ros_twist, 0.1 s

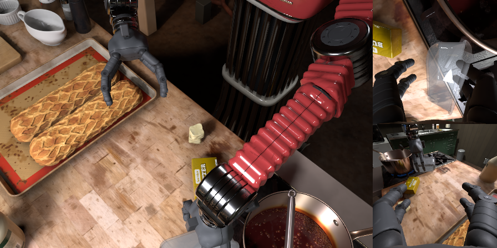R 604 35 167, 49 76 -42, 84 -54 0, 111, tips 18 -64 147, 18 63 147, -18 63 147, -18 -63 147. L 700 349 57, 6 -9 -99, 44 90 -6, 83, tips 18 50 147, 18 -49 147, -18 -49 147, -18 48 147. Camera 890 488 810, -40 -40 -82, -72 70 1

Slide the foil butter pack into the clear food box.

right_twist: {linear: {x: 0.000, y: 0.000, z: 0.000}, angular: {x: 0.00, y: 0.00, z: 0.00}}
right_gripper: {position: 0.111}
right_thumb: {thumb_x: 0.000, thumb_y: 0.000, thumb_z: 0.000}
right_index: {index_x: 0.000, index_y: 0.000, index_z: 0.000}
right_middle: {middle_x: 0.000, middle_y: 0.000, middle_z: 0.000}
right_ring: {ring_x: 0.000, ring_y: 0.000, ring_z: 0.000}
left_twist: {linear: {x: 0.000, y: 0.000, z: 0.000}, angular: {x: 0.00, y: 0.00, z: 0.00}}
left_gripper: {position: 0.077}
left_thumb: {thumb_x: 0.000, thumb_y: 0.045, thumb_z: 0.002}
left_index: {index_x: 0.000, index_y: -0.067, index_z: 0.001}
left_middle: {middle_x: 0.000, middle_y: -0.068, middle_z: 0.000}
left_ring: {ring_x: 0.000, ring_y: 0.087, ring_z: 0.000}
